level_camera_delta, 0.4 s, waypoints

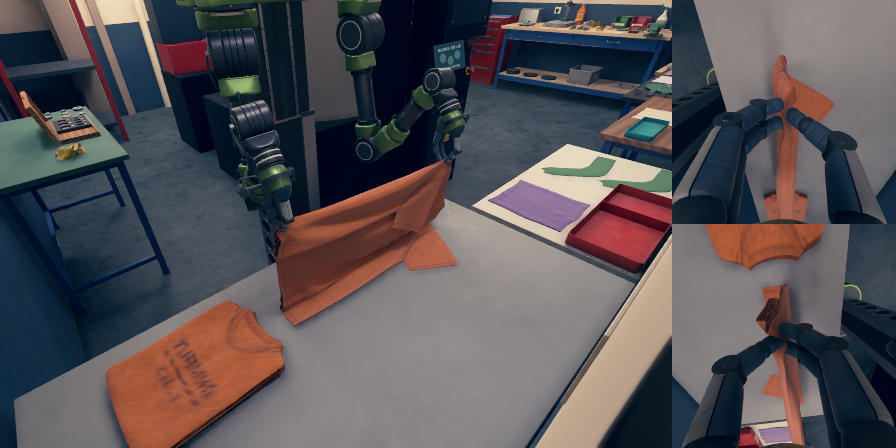R -143 465 661, -1 100 3, -59 -3 81, 0, tips 0 -8 145, 12 3 146, -12 3 146. L 336 488 1041, -1 100 1, 56 2 -83, 1, tips 0 10 146, 12 -8 146, -12 -7 146. Base. Camera 762, -2 58 82, 100 3 0

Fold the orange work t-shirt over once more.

R495515506500501501500t500530481i500477487m500476486 L496508506501500500499t500469480i500524487m500523488 B500500500
